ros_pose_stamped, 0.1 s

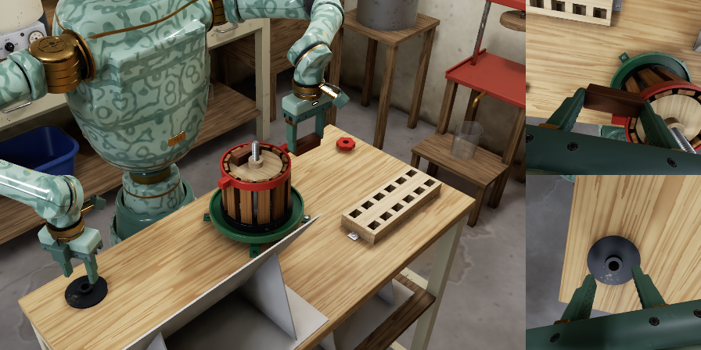R 343 -434 60, 0 -1 -100, 91 42 0, 49. L 519 87 210, 0 0 -100, -17 -99 0, 73. Base. Camera 1147 -752 921, -53 58 -61, 74 67 -1
right_pose: {position: {x: 0.3430, y: -0.4338, z: 0.0598}, orientation: {x: 0.538, y: 0.843, z: -0.005, w: 0.003}}
right_gripper: {position: 0.0495}
left_pose: {position: {x: 0.5185, y: 0.0867, z: 0.2101}, orientation: {x: 0.997, y: -0.083, z: 0.002, w: 0.000}}
left_gripper: {position: 0.0729}
base: {forward: 0.0000, left: 0.0000, turn_left: 0.000}

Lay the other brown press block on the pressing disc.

right_pose: {position: {x: 0.3429, y: -0.4337, z: 0.0600}, orientation: {x: 0.538, y: 0.843, z: -0.004, w: 0.003}}
left_pose: {position: {x: 0.5044, y: 0.0325, z: 0.2332}, orientation: {x: 0.998, y: -0.067, z: 0.000, w: 0.001}}
left_gripper: {position: 0.0631}
base: {forward: 0.0000, left: -0.0001, turn_left: 0.000}
